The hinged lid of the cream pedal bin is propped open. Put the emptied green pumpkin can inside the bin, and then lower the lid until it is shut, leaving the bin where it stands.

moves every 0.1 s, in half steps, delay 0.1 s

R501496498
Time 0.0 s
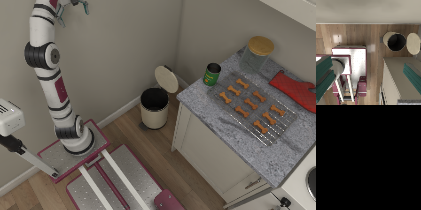C557 R404663474500600500575500566120e395647400

R518500492502504501500
R545504486504512500500
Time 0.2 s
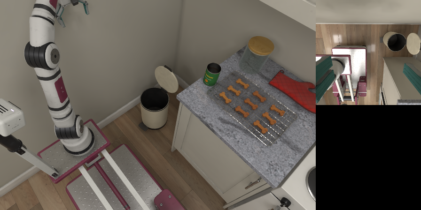C557 R404664474500600500576500566120e395647400

R571506479509520499500
R590510476512524498500
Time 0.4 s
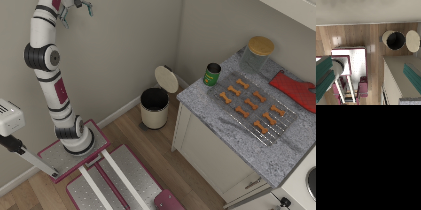C557 R409664473500600501578500562120e396646397

R605512471512528498500
R605514469512530498500
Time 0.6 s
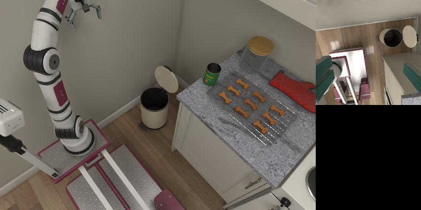C557 R421666470501600506585496553120e398645392

R603514470513528499500
R605512469513528499500
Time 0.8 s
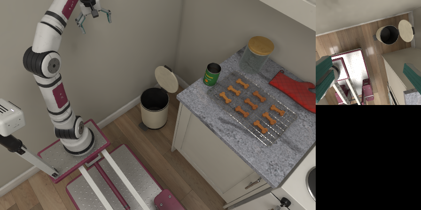C557 R432668467502599510590494543120e399645389

R603512470512528498500
R603514470512528496500
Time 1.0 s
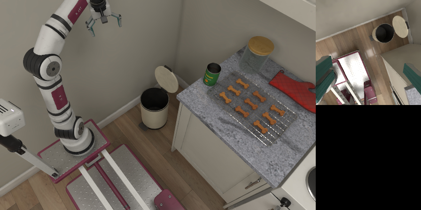C557 R444670464503599515594492532120e401644386

R605514471512528496500
R605512471512530498500
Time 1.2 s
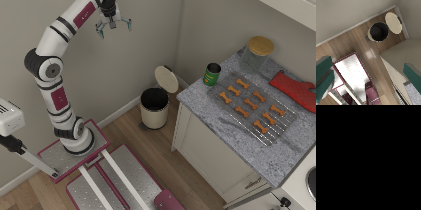C557 R455672461506598519597490522120e402644385

R605512471512530498500
R603514470512528496500
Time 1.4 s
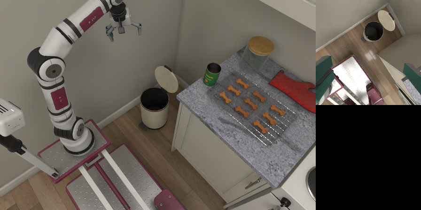C557 R467674458508597522599490510120e404644386

R605514471512528496500
R605512471512528498500
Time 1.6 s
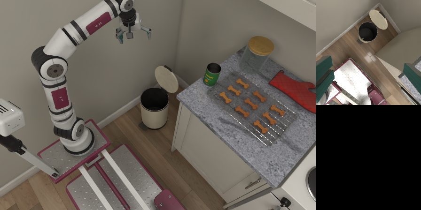C557 R478676455511596525599489499120e406645388

R605514471512530498500
R603514470512530496500
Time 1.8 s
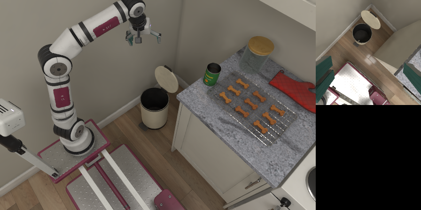C557 R490677452514595528599489488120e409646391

R605514469512528496500
R605514471512528496500
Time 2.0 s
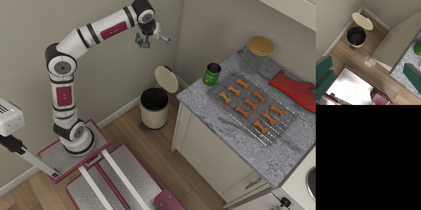C557 R501679449518593531596489476120e413647394

R604514473512528496500
R605514471514528497500
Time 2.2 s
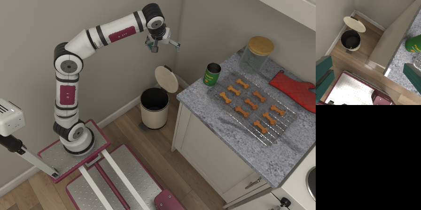C557 R512681447522592532593490466120e419649397

R605514471513530499500
R603512470512530498500
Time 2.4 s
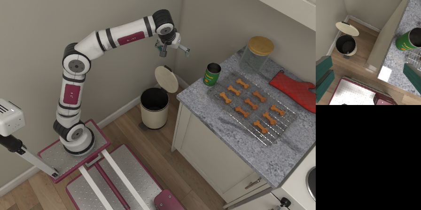C557 R524683444526590534589491455120e425652400

R603514470512528496500
R605514471512528496500
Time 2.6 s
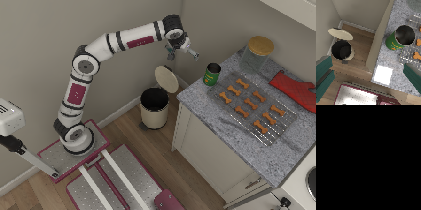C557 R535685441530589535583493445120e434656402

R605514471512528496500
R602514472512528496500
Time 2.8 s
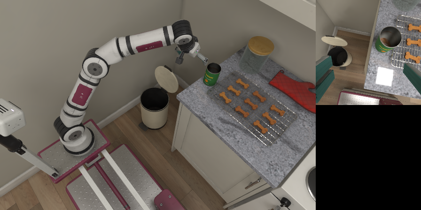C557 R547687438534587535577496436120e442661403

R587510477512524498500
R565508483510518497500
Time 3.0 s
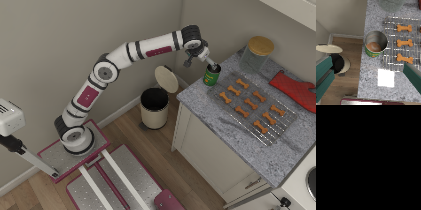C557 R558689435538585535570498428120e451667402

R539502488505512498500
hold
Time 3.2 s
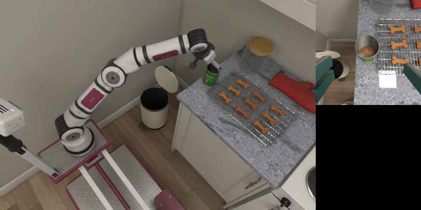C557 R564690433541584535565500424120e459672400

R503496499501500498500
R500496500
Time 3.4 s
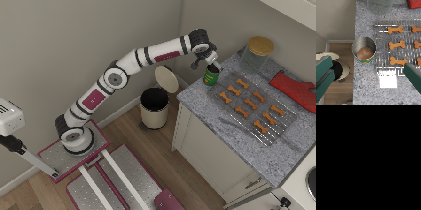C557 R565690433541584535564500423120e461674399

R501496498500500500496
R505510504
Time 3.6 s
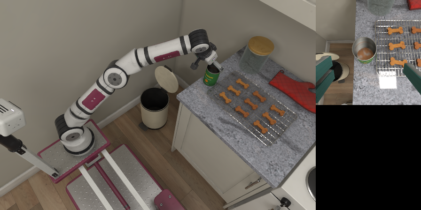C557 R565690433542584535565500424120e460673400

R515530517500500500493
R524548527
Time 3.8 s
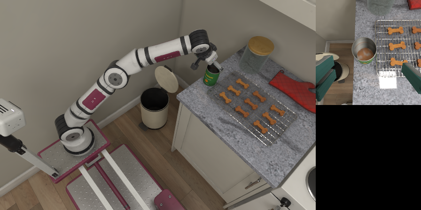C557 R566692434541584535564500424114e461674400

R528556531501500498495
R528560531
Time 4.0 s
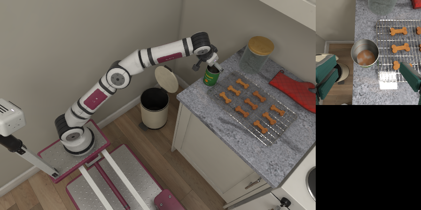C557 R569698438541584535564500424108e462676402

R528560533500500500497
R527554530
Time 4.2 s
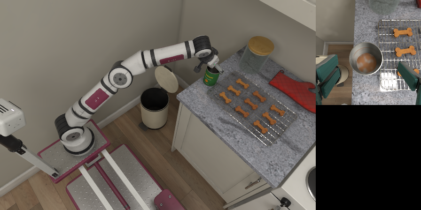C557 R572705441542584535564500424104e464679404

R523546524
R514526514
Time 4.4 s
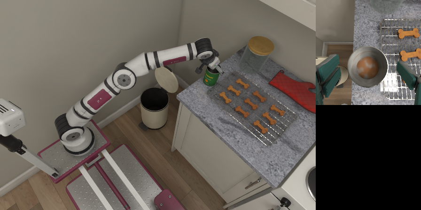C557 R575711445541584535564500424103e467683406

R507508505
hold
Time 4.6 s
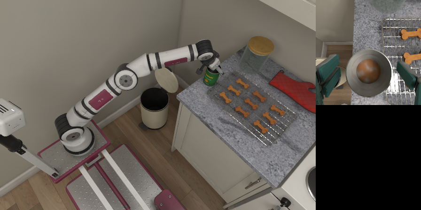C557 R576714446542584535564500424103e468685406

R499496497503500499460
R499498497500500500460
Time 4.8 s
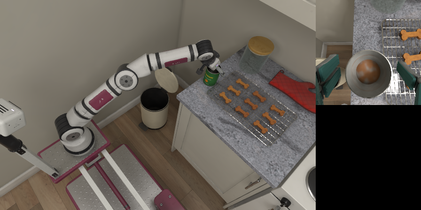C557 R576714446542584535564500423102e469686406

R499496497500500500460
R499496497500500500460
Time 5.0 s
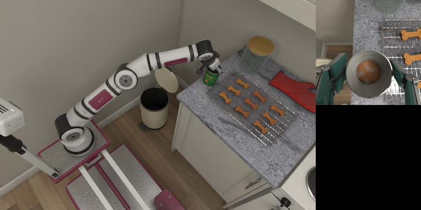C557 R576714446542584535564500423074e468685407

R499498497500500500490
R499498497500500500490
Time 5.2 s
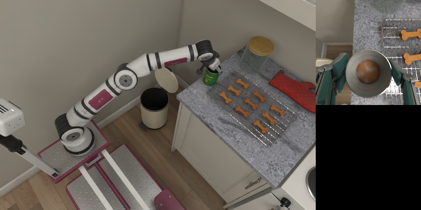C557 R576714446542584535564500423074e468685407

R499498497500500500490
hold
hold
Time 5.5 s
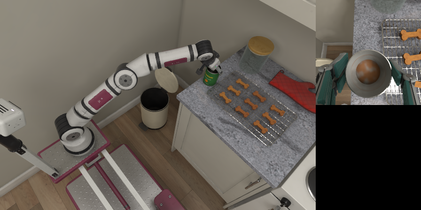C557 R576714446542584535564500423074e468685407

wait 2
R488474493
R472450489
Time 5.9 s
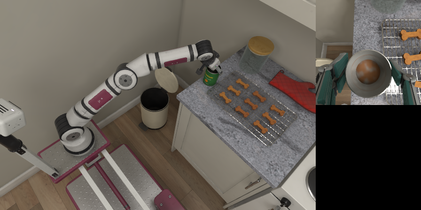C557 R576714446542584535564500423074e468685407

R450428495500498500500
R437430511499498502500
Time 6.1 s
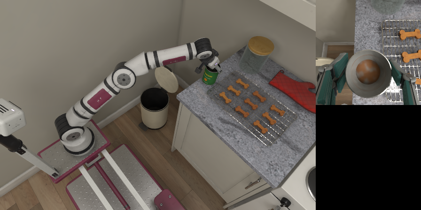C557 R573709445542584535564500424074e465682406

R428448538496496505500
R426478561495494507500
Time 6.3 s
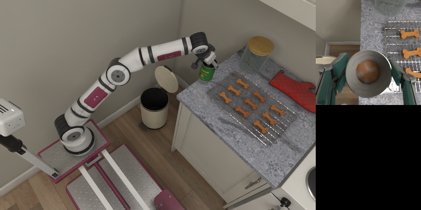C557 R566701447541584535565500424074e460676407

R427494574493494506500e448480544
R427498574493494506500e451488545
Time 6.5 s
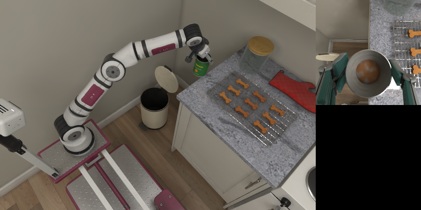C557 R558699453539586534567500426074e454673410

R428504577495494507500
R429510575495494507500
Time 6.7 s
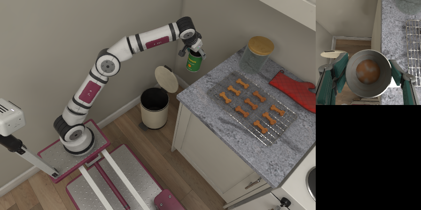C557 R550699462536587533568499427074e449671415

R429514575493494506500
R429520575493494506500
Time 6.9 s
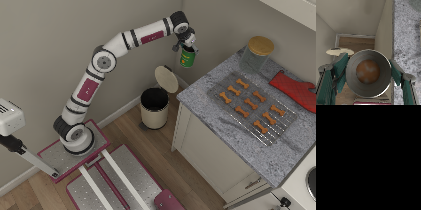C557 R543701470534589532570499429074e444670419

R429528573495494507500
R433534570495494507500
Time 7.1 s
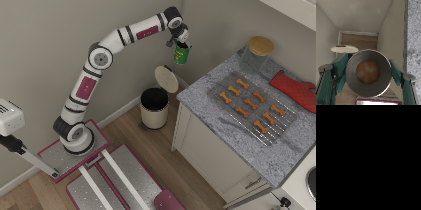C557 R535703479531590530572498430074e439670423

R436542567495494507500
R439550566496494505500
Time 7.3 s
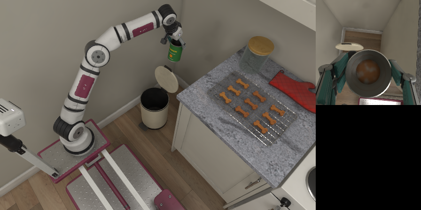C557 R527707487528591529573499432074e436670426

R443560561496494505500
R445566555496494505500
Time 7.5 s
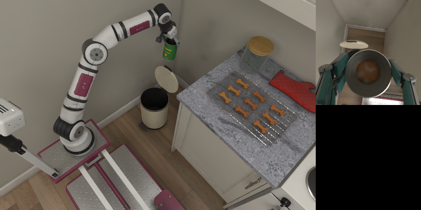C557 R522712492526592528574499433074e432671430

R452574550496496505500
R459580544496496505500e477522536
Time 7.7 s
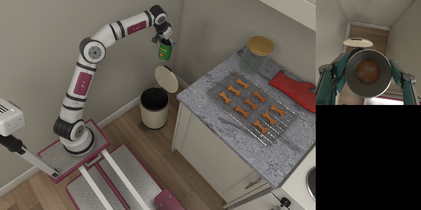C557 R514721501524593527576499435074e429672433

R463588537497496503500e479524535
R468590530497496503500e484524530
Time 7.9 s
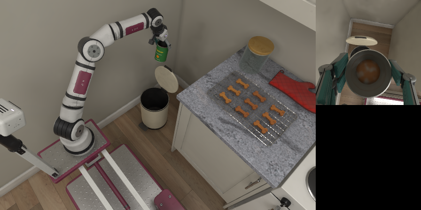C557 R510731506522594525577499436074e426675437

R475594524
R479596520498498504500
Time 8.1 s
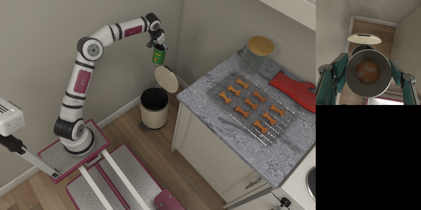C557 R506741509520595524578499437074e425677441

R483598515
R487598510499498502500
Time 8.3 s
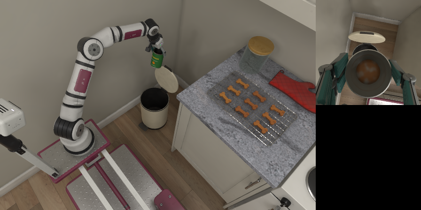C557 R504752512519595523578500438074e424680444

R491602505497496501500
R497602503
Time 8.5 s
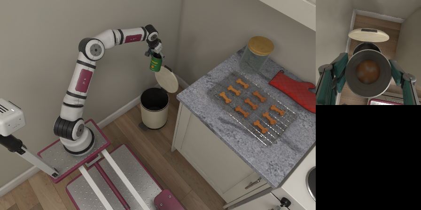C557 R502764513518596523579500438074e424684446

R497602501
R499602497
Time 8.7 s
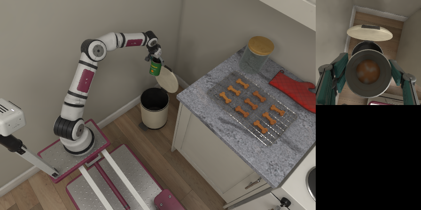C557 R502775514518596522579500439074e426688449

R502598496499500502500e515548521
R501596498499498502500e516554524
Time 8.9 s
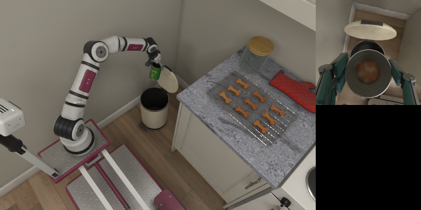C557 R502787514518596522579500439074e427692451

R498576499
R499552497
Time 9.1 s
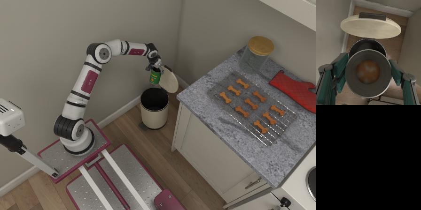C557 R502798514517596522580500440074e429698454

R502524496
R501504498
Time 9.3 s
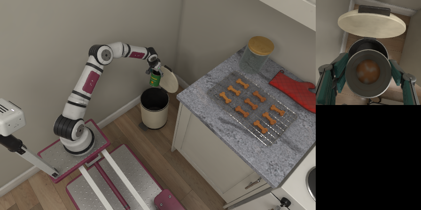C557 R502804514517596522580500440074e430702455

hold
hold
